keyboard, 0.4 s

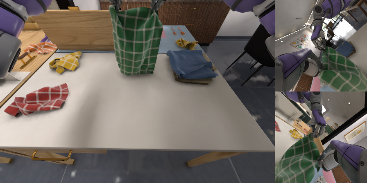R 70 105 525, -11 92 38, -81 -31 50, 0, tips 16 42 123, 22 53 126, 3 48 124, -12 47 121. L -87 105 524, 19 89 41, -92 31 -24, 0, tips 13 -61 115, 22 -51 123, 3 -55 124, -13 -51 122. Base. Head 0 50. Camera 1249, 0 77 64, 100 0 0

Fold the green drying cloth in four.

R> f32 s27 k1 q1 L> a1 f32 s28 k2 e1
